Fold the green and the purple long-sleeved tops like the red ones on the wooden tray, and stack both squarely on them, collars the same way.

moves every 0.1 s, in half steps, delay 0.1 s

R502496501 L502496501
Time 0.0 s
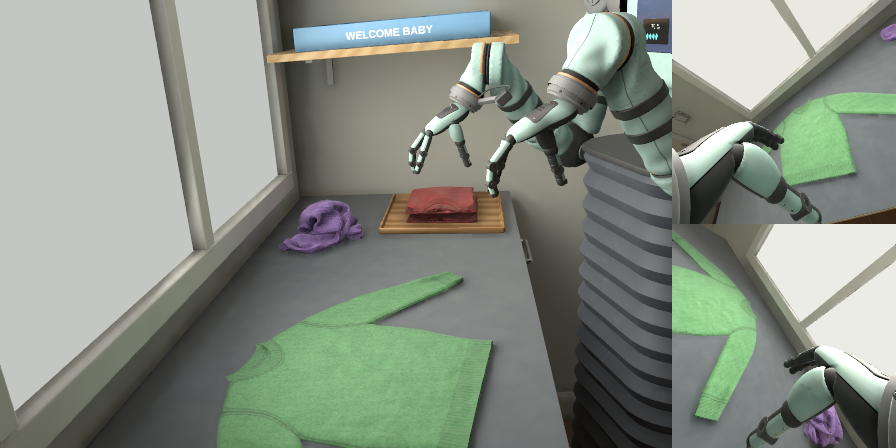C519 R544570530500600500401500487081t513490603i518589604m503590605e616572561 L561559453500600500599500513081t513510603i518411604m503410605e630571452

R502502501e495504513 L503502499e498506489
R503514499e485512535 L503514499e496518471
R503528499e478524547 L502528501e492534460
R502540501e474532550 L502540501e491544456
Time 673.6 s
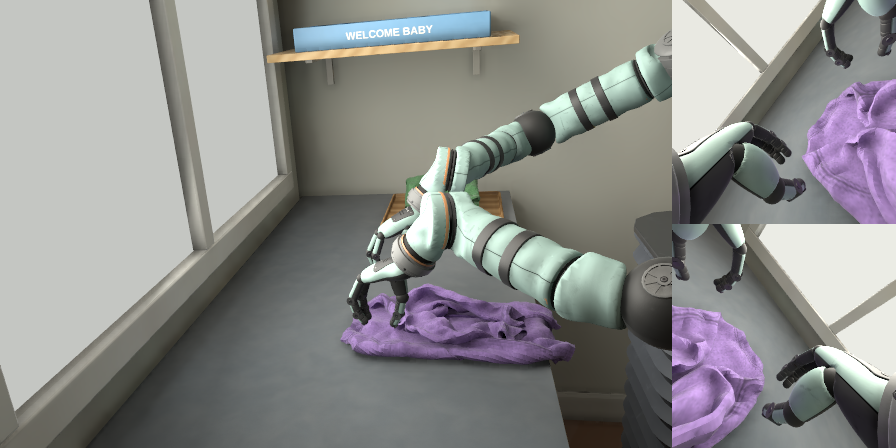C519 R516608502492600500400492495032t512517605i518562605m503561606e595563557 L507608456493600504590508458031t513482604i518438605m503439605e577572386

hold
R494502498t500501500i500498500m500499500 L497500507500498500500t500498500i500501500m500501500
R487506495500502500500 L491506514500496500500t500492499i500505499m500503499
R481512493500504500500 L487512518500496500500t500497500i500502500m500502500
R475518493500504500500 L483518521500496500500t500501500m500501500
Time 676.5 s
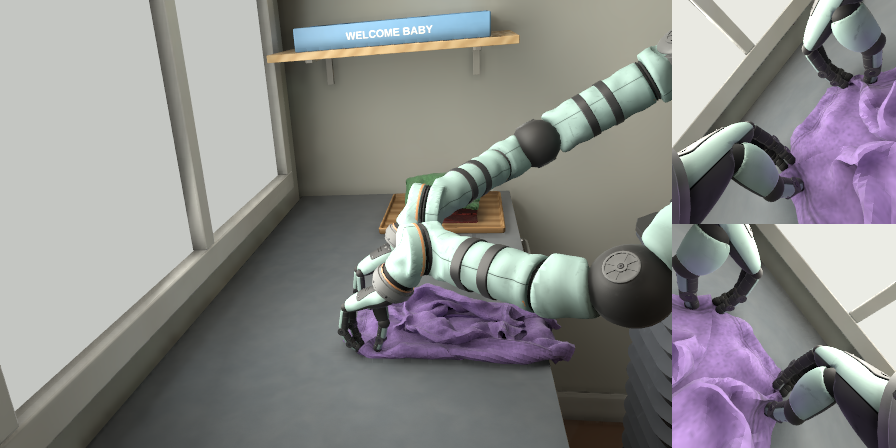C519 R507623498497600500400497501014t511519605i518547605m503546606e591565540 L501623464497600501593503465017t512481605i518452606m503451605e575575402

Ri500496500m500494500 Li500507499m500506500
Ri500495499m500495500 Li500507498m500506499
Ri500495499 Lm500507499
Rt502509499i500498499m500498499 Lt501493499m500502498
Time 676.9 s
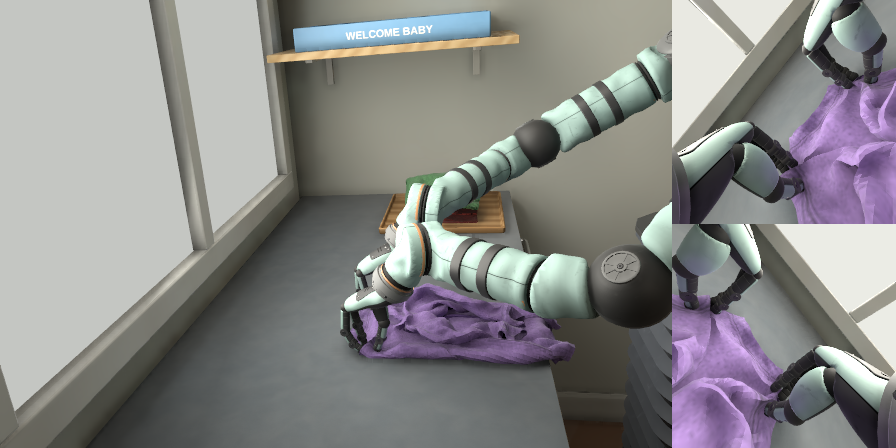C519 R507623498497600500400497501009t511519605i518542605m503540606e591565540 L501623464497600501593503465011t512481604i518459605m503456606e575575402

Rt502517496i499494497m501496497 Lt502485497i499506497m500504497
Rt503525493i498489495m501493496 Lt503478494i498510495m501505496
Rt504525492i498490495m501493496 Lt503477493i498511494m501507497
Li498510495
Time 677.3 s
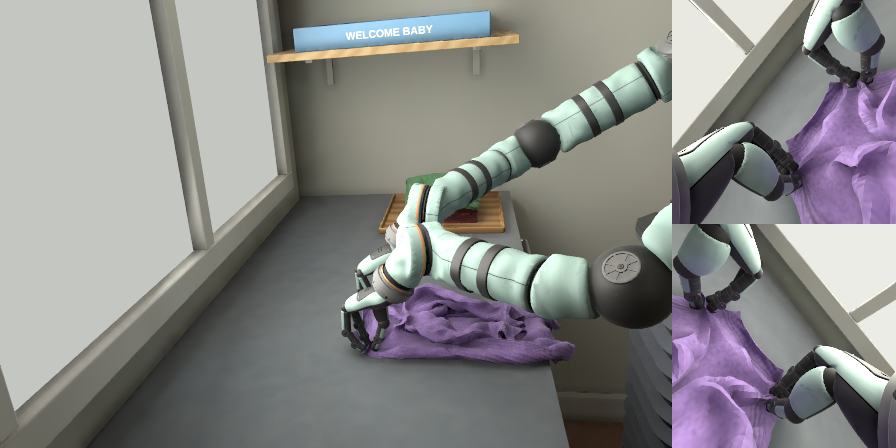C519 R507623498497600500400497501000t511524604i518536603m504537604e591565540 L501623464497600501593503465002t512476604i518463603m503460604e575575402

hold
Rt503523492i497490495
Lt503479493i498511494m500506497
Rt503523492i497489494 Li498512494m500507497
Lt503478493
hold
R499504502
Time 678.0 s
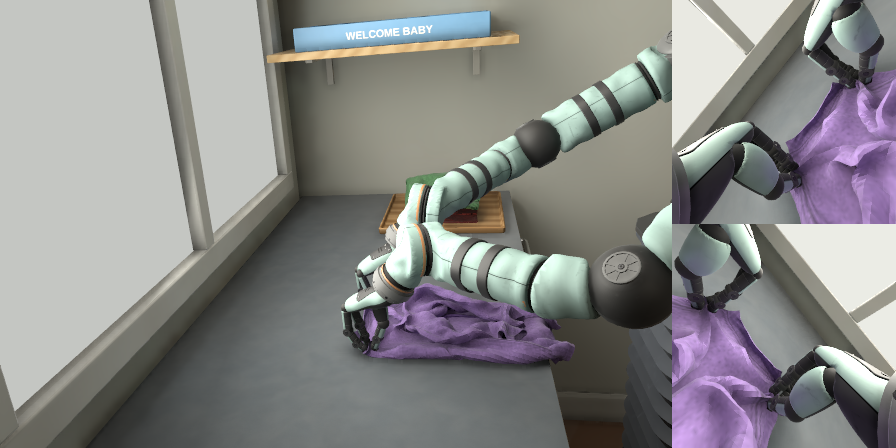C519 R507623498497600500400497501000t511525604i518537604m503536604e591565540 L501623464497600501593503465001t512476604i518463604m505462605e575575402

Rt504523492
Ri498488494 Lm500507497
hold
Lm499507496
hold
Lt502477492
hold
L501504498
